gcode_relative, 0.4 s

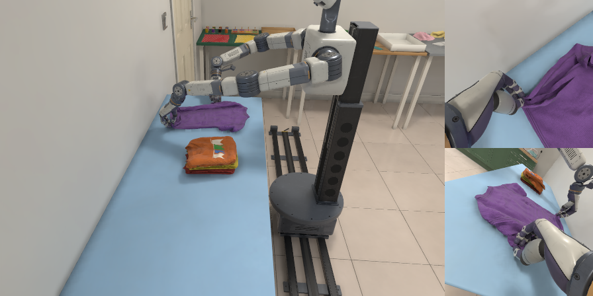R 557 -187 15, -10 14 -98, 3 99 14, 5, tips 16 40 121, 21 60 124, 4 61 124, -12 61 121, -28 63 109. L 776 140 29, -14 -9 -99, -99 5 14, 0, tips 15 -43 122, 22 -56 125, 4 -55 124, -12 -51 122, -28 -53 110. Base. Camera 428 1546 816, 5 -83 -55, -100 -7 1

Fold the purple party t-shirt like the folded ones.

T1 G91 G1 X0.2 Y1.5 Z0.0 A1.1 B0.0 C0.0 S0.0
T1 M100 (thumb) 0.1 2.3 -0.8
T1 M100 (index) 0.0 -3.2 -0.1
T1 M100 (middle) 0.0 -2.9 -0.8
T1 M100 (ring) 0.0 -2.6 0.0
T1 M100 (little) 0.1 -3.5 0.0
